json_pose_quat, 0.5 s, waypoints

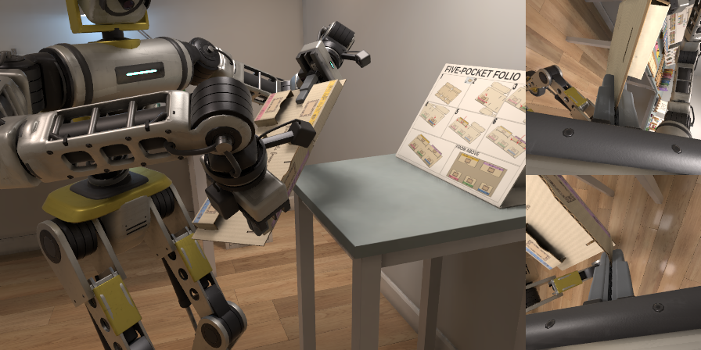R 487 -137 937, -23 50 -83, 90 -21 -37, 1. L 374 183 1050, 5 -85 -53, -21 -53 82, 1. Camera 817 -555 1191, -57 75 -33, 81 59 -6
{"right": {"position": [0.487, -0.137, 0.937], "rotation": [0.283, -0.775, -0.562, -0.059], "gripper": 0.001}, "left": {"position": [0.374, 0.183, 1.050], "rotation": [0.481, 0.870, -0.081, 0.075], "gripper": 0.001}}

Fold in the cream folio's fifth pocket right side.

{"right": {"position": [0.476, -0.127, 0.947], "rotation": [0.279, -0.946, -0.148, 0.078], "gripper": 0.000}, "left": {"rotation": [0.481, 0.870, -0.081, 0.077], "gripper": 0.000}}
